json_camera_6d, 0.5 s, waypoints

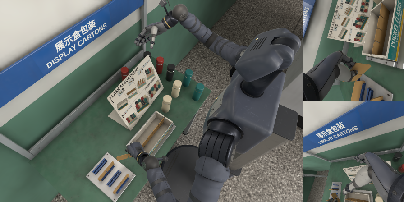R -38 -281 975, -47 88 3, -67 -38 64, 96, tips 15 -12 123, 21 106 124, 4 106 125, -13 107 122, -28 104 102. L -106 284 1067, -47 49 74, 24 87 -43, 0, tips 15 -40 123, 25 -51 125, 6 -52 124, -10 -42 56, -22 -41 51. Base. Camera 2024, 4 -53 -85
{"right": {"position": [-0.038, -0.281, 0.975], "rotation": [-0.576, -0.285, -0.766, -0.668, -0.376, 0.642], "gripper": 0.096, "thumb": [0.015, -0.012, 0.123], "index": [0.021, 0.106, 0.124], "middle": [0.004, 0.106, 0.125], "ring": [-0.013, 0.107, 0.122], "little": [-0.028, 0.104, 0.102]}, "left": {"position": [-0.106, 0.284, 1.067], "rotation": [0.852, 0.026, 0.523, 0.237, 0.872, -0.429], "gripper": 0.000, "thumb": [0.015, -0.040, 0.123], "index": [0.025, -0.051, 0.125], "middle": [0.006, -0.052, 0.124], "ring": [-0.010, -0.042, 0.056], "little": [-0.022, -0.041, 0.051]}, "base": [0.000, 0.000, 0.000]}

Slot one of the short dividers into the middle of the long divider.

{"right": {"position": [-0.038, -0.281, 0.975], "rotation": [-0.576, -0.285, -0.766, -0.668, -0.376, 0.642], "gripper": 0.096, "thumb": [0.015, -0.012, 0.123], "index": [0.021, 0.106, 0.124], "middle": [0.004, 0.106, 0.125], "ring": [-0.013, 0.107, 0.122], "little": [-0.028, 0.104, 0.102]}, "left": {"position": [-0.060, 0.241, 1.088], "rotation": [0.891, 0.291, 0.348, -0.112, 0.885, -0.452], "gripper": 0.000, "thumb": [0.021, -0.078, 0.100], "index": [0.018, -0.032, 0.114], "middle": [0.004, -0.033, 0.112], "ring": [-0.010, -0.042, 0.056], "little": [-0.021, -0.041, 0.052]}, "base": [0.000, 0.000, 0.000]}
